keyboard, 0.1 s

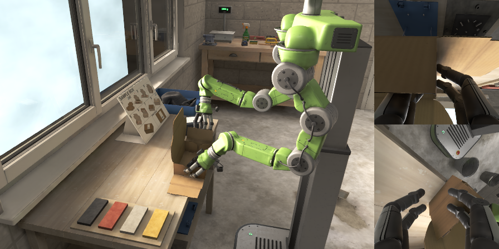R 83 719 1439, -10 93 -37, 48 -28 -83, 45, tips 18 -31 147, 18 31 146, -18 30 147, -18 -31 147. L 12 790 1157, -66 74 17, -24 1 -97, 0, tips 19 4 145, 18 -8 146, -18 -8 145, -18 4 146. Base. Camera 822, 0 43 90, 100 0 0

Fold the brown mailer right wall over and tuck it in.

R> a2 r1 s3 k1 e7 l3
